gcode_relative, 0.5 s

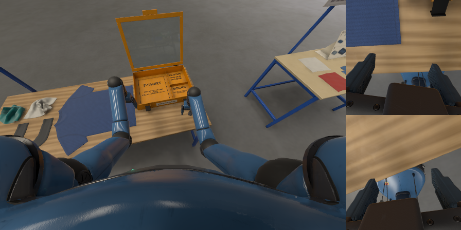R 544 -122 183, 0 0 -100, 0 -100 0, 94. L 565 317 239, 0 0 -100, 0 -100 0, 94. Base. Head 0 60. Camera 98 -1 924, 50 0 -87, 0 -100 0

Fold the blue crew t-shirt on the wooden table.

T2 G91 G1 X-0.2 Y0.0 Z0.4
M100 (base) -19.0 123.3 3.9
